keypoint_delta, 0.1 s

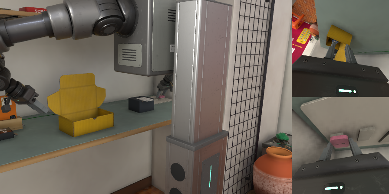R 116 385 1872, -30 83 47, -75 10 -65, 52. L -424 284 1031, 51 70 51, -80 16 58, 30. Base. Camera 415, 0 21 98, 100 -2 0

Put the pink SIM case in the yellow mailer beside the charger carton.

R500500500496501497503500503 L500500500 B500500500
